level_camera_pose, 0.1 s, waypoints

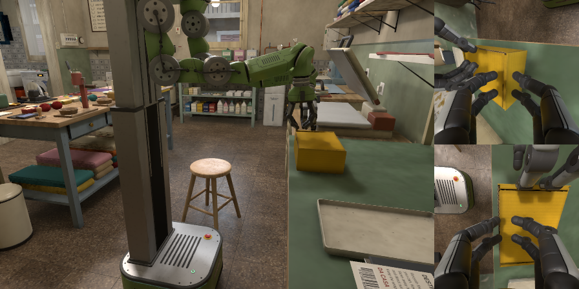R 319 273 1011, 9 100 -2, 98 -9 -17, 17, tips 18 -17 146, 18 16 145, -18 16 145, -18 -16 145. L 378 292 1100, -10 75 -65, 15 66 73, 24, tips 19 17 147, 18 -23 146, -18 -23 146, -18 17 147. Base. Camera 1218, 0 33 94, 100 0 0
R580568503509600498598491483017t500500500i500500500m500500500r500500500 L594573525490575435515566573024t500500500i500500500m500500500r500500500 B500500500

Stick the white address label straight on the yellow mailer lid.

R578563499515599496598485489004t500508497i500488496m500489496r500511496 L591564528500581442517557580015t500498500i500502501m500501501r500497500
